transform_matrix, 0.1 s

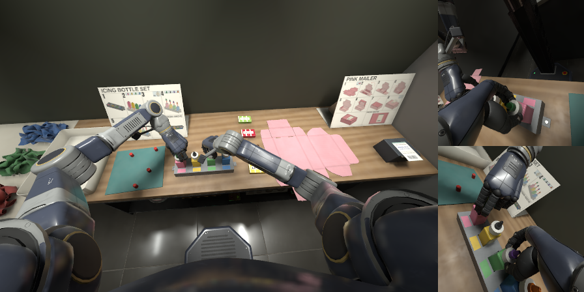R 473 8 115, 0 0 -100, 84 54 0, 25, tips 10 26 124, 24 65 125, 6 68 125, -10 41 57, -22 42 51. L 474 157 116, 0 0 -100, 70 72 0, 24, tips 23 -27 124, 23 -68 126, 6 -64 124, -10 -42 56, -22 -42 51. Base. Camera 107 -5 710, 57 -4 -82, -7 -100 0
right matrix: -0.539 0.842 0.000 0.473 0.842 0.539 0.000 0.008 -0.001 0.000 -1.000 0.115; gripper: 0.025; thumb: 0.010 0.026 0.124; index: 0.024 0.065 0.125; middle: 0.006 0.068 0.125; ring: -0.010 0.041 0.057; little: -0.022 0.042 0.051
left matrix: -0.717 0.697 -0.002 0.474 0.697 0.717 0.000 0.157 0.002 -0.001 -1.000 0.116; gripper: 0.024; thumb: 0.023 -0.027 0.124; index: 0.023 -0.068 0.126; middle: 0.006 -0.064 0.124; ring: -0.010 -0.042 0.056; little: -0.022 -0.042 0.051
base: 0.000 0.000 0.000

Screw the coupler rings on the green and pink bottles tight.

right matrix: -0.532 0.847 0.001 0.474 0.847 0.532 -0.003 0.008 -0.003 0.000 -1.000 0.115; gripper: 0.012; thumb: 0.009 0.026 0.124; index: 0.024 0.064 0.125; middle: 0.007 0.068 0.125; little: -0.021 0.041 0.051
left matrix: -0.709 0.705 -0.003 0.474 0.705 0.709 0.003 0.158 0.004 0.000 -1.000 0.117; gripper: 0.011; thumb: 0.024 -0.027 0.124; index: 0.023 -0.067 0.126; middle: 0.006 -0.063 0.124; ring: -0.010 -0.041 0.056; little: -0.021 -0.041 0.051
